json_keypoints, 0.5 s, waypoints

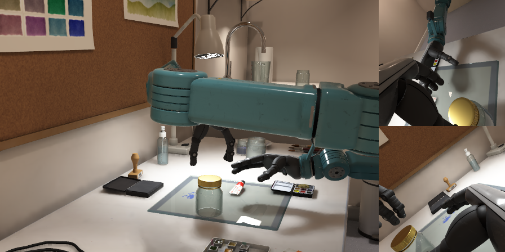R 583 155 96, -8 97 -21, 100 9 0, 96, tips 15 -8 124, 21 102 125, 4 103 126. L 574 269 148, 0 0 -100, -3 100 0, 82, tips 15 2 124, 21 -95 126, 4 -95 125. Camera -364 756 424, 89 -41 -18, -41 -91 1
{"right": {"points": [593.2, 38.4, 120.9, 525.4, 150.4, 95.8, 641.0, 160.3, 96.0], "thumb": [15.1, -8.4, 123.9], "index": [21.2, 102.5, 125.2], "middle": [4.0, 102.7, 125.5]}, "left": {"points": [573.7, 268.7, 267.7, 572.1, 319.5, 147.6, 575.1, 217.5, 147.7], "thumb": [15.2, 1.9, 124.4], "index": [21.2, -95.3, 125.6], "middle": [4.2, -95.0, 125.3]}}

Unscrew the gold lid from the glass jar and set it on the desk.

{"right": {"points": [593.2, 38.6, 121.0, 525.4, 150.5, 95.8, 640.9, 160.5, 96.0], "thumb": [15.0, -8.7, 124.8], "index": [21.2, 103.2, 125.4], "middle": [4.0, 103.3, 125.3]}, "left": {"points": [574.8, 270.3, 228.8, 573.3, 317.4, 108.8, 576.2, 222.9, 108.9], "thumb": [15.3, -5.1, 124.8], "index": [21.1, -91.0, 125.6], "middle": [4.2, -92.3, 125.3]}}
